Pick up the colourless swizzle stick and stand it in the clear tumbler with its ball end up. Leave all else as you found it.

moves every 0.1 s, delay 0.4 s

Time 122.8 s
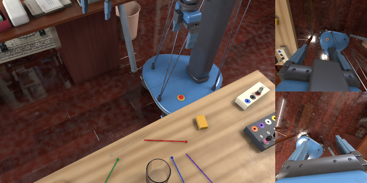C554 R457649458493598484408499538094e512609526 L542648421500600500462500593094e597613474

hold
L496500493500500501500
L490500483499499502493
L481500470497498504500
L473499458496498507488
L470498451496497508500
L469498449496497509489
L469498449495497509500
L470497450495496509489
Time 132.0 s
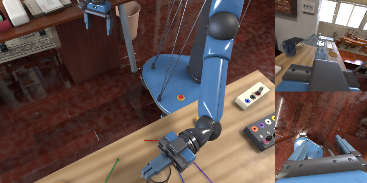C554 R457669458493598484408499538094e512629526 L506652295420495440440500580002e566619401

hold
L500500501500500500518
hold
hold
hold
hold
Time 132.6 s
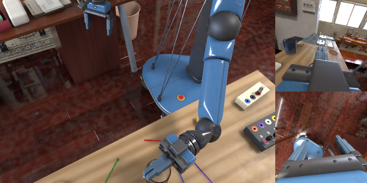C554 R457669458493598484408499538094e512629526 L506655296420495440440500580002e566616398

hold
L501498501500500500527
L504495502
L509489506500500500540
L516481512500500500540
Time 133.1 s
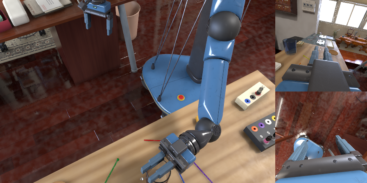C554 R457669458493598484408499538094e512629526 L506655296420495440440500580020e566617398

L520473516500500500532
L523466518
L522464517
L516470513
L509478507
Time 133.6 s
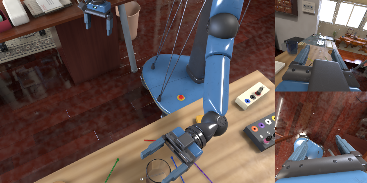C554 R457669458493598484408499538094e512629526 L511649299420496440440500580083e569623407

L504489502
hold
hold
L500499501
hold
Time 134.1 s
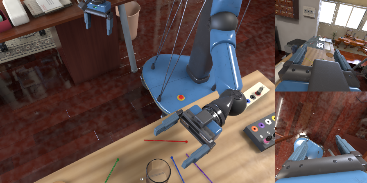C554 R457669458493598484408499538094e512629526 L520634306420496440440500580094e574631421

hold
hold
hold
hold
hold
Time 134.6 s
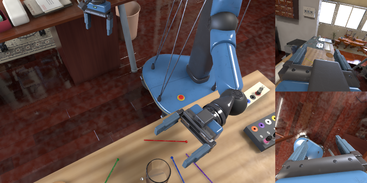C554 R457669458493598484408499538094e512629526 L520634306420495440440500580094e574631421

hold
hold
hold
hold
hold
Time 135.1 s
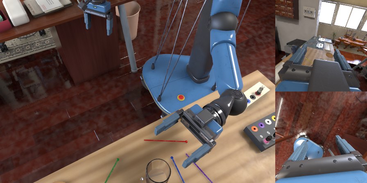C554 R457669458493598484408499538094e512629526 L520634306420495440440500580094e574631421

hold
hold
hold
hold
hold
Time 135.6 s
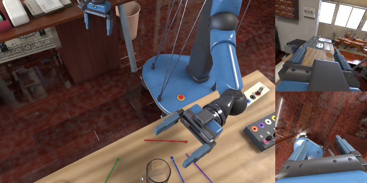C554 R457669458493598484408499538094e512629526 L520634306420495440440500580094e574631421

done
